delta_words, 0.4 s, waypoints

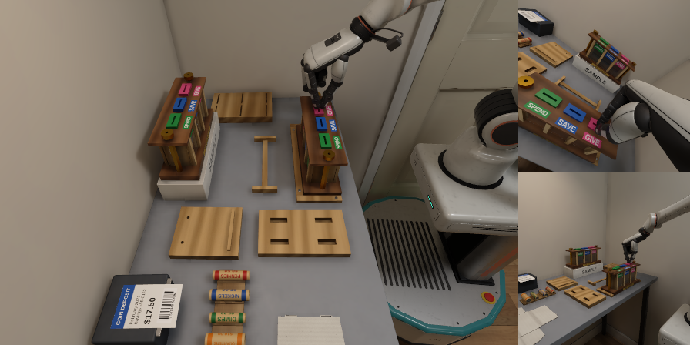R 153 462 692, -2 100 0, -100 -2 4, 0, tips 20 54 177, 24 68 177, 9 64 89, -15 61 79, -31 59 72. Base. Camera 620, -2 73 68, 100 3 0

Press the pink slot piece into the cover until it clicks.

R up 10 near 10 tipright 1 open 1t504531489i504478489m500500500r500500500l501499501 B499500500
